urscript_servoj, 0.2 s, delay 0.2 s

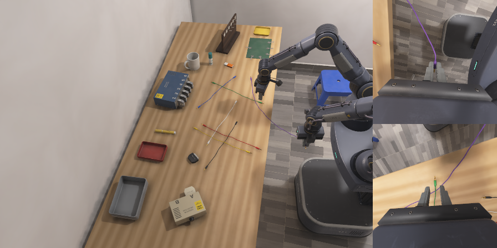R joints -4 41 -19 86 -9 51 15, 528 -294 63, 0 0 -100, 34 94 0, 25. L joints -53 31 -24 120 -7 41 128, 332 43 101, 0 0 -100, -100 -2 0, 7. Torso joints 447. Base. Camera 666 850 1372, 17 -57 -80, -99 -12 -12
servoj([-0.0690, 0.7229, -0.3356, 1.4926, -0.1584, 0.8931, 0.2640]) # right
rq_move(198) # right
servoj([-0.9263, 0.5447, -0.4188, 2.0993, -0.1277, 0.7243, 2.2413]) # left
rq_move(239) # left
set_torso([0.447])
set_base([0.000, 0.000, 0.0000])

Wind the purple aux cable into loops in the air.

servoj([-0.0477, 0.8104, -0.3440, 1.5080, -0.1472, 0.7913, 0.3032]) # right
rq_move(254) # right
rq_move(254) # left
